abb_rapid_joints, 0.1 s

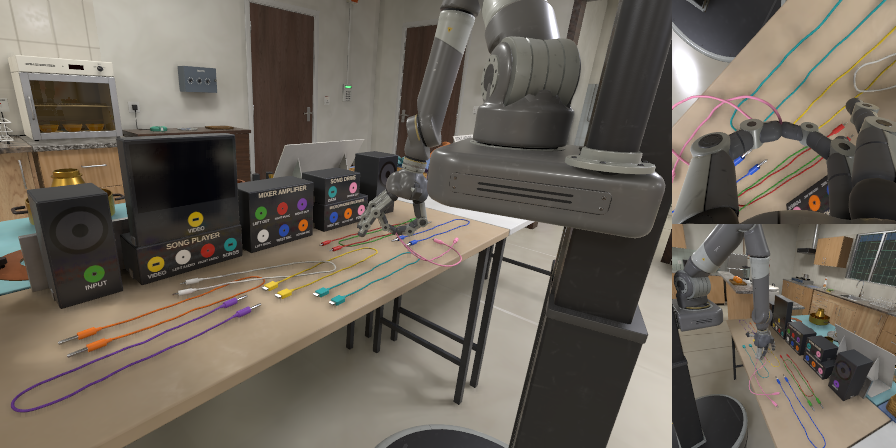R joints 60 40 16 139 38 0 -117, 339 -204 88, 16 10 -98, 85 50 18, 0, tips 0 -14 158, 30 90 178, 0 4 162, -30 89 178. Torso joints 867. Base. Camera -7 718 437, 47 -82 -32, -86 -51 4
MoveAbsJ [60.4,39.9,16.0,138.9,37.7,0.4,-116.7], vmax, fine, tool0;
g_MoveTo 0.0;
Set_thumb [0.0,-14.2,158.4];
Set_index [30.3,90.3,178.3];
Set_middle [0.0,4.2,161.6];
Set_ring [-30.3,89.2,178.2];
Set_torso [867.3];
Set_base [0.0,0.0,0.0];

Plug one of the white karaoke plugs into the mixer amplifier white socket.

MoveAbsJ [61.0,44.1,19.3,139.1,39.2,-5.4,-114.3], vmax, fine, tool0;
Set_thumb [0.0,-4.1,151.3];
Set_index [30.3,92.3,177.3];
Set_middle [0.0,-13.8,148.5];
Set_ring [-30.3,92.2,177.2];
